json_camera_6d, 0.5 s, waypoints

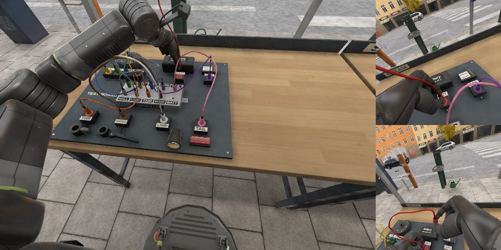R 107 -373 354, -74 23 63, 22 -81 55, 1, tips 14 35 124, 16 58 126, 7 44 66, -10 42 58, -21 41 53. L -34 -239 546, 31 53 79, -3 83 -55, 2, tips 15 -34 124, 16 -56 125, 7 -45 62, -10 -42 56, -22 -42 51. Base. Camera 419, -2 -57 -82
{"right": {"position": [0.107, -0.373, 0.354], "rotation": [-0.634, -0.545, -0.548, 0.216, -0.806, 0.552], "gripper": 0.001, "thumb": [0.014, 0.035, 0.124], "index": [0.016, 0.058, 0.126], "middle": [0.007, 0.044, 0.066], "ring": [-0.010, 0.042, 0.058], "little": [-0.021, 0.041, 0.053]}, "left": {"position": [-0.034, -0.239, 0.546], "rotation": [0.950, -0.146, -0.275, -0.031, 0.835, -0.549], "gripper": 0.002, "thumb": [0.015, -0.034, 0.124], "index": [0.016, -0.056, 0.125], "middle": [0.007, -0.045, 0.062], "ring": [-0.010, -0.042, 0.056], "little": [-0.022, -0.042, 0.051]}, "base": [0.000, 0.000, 0.000]}

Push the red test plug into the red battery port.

{"right": {"position": [0.149, -0.322, 0.449], "rotation": [-0.711, -0.487, -0.507, 0.152, -0.811, 0.565], "gripper": 0.000, "thumb": [0.016, 0.042, 0.122], "index": [0.017, 0.051, 0.124], "middle": [0.007, 0.044, 0.066], "ring": [-0.010, 0.042, 0.058], "little": [-0.021, 0.041, 0.053]}, "left": {"position": [-0.038, -0.235, 0.565], "rotation": [0.958, -0.131, -0.257, -0.031, 0.839, -0.543], "gripper": 0.000, "thumb": [0.016, -0.047, 0.120], "index": [0.018, -0.044, 0.121], "middle": [0.007, -0.045, 0.062], "ring": [-0.011, -0.042, 0.056], "little": [-0.022, -0.042, 0.051]}, "base": [0.000, 0.000, 0.000]}
